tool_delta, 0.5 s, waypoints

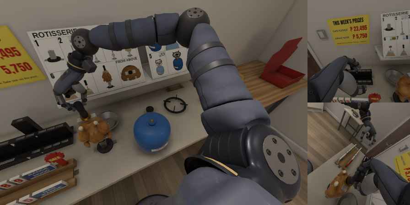R -282 316 306, 0 100 0, -85 0 -53, 20, tips 14 30 123, 24 66 125, 4 64 124, -10 42 56, -22 42 51. L -485 322 151, 27 82 50, 70 20 -69, 53, tips 15 -13 124, 23 -81 125, 6 -81 125, -10 -41 66, -21 -39 60. Base. Head -40 45. Camera 662, 0 71 71, 100 0 0

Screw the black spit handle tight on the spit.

R500502500500501598486t505538480i497478492m501482491r500500500l500500500 L499500500500500500499t500500500i500500500m500500500r500500500l500499499 B500500500 E501500
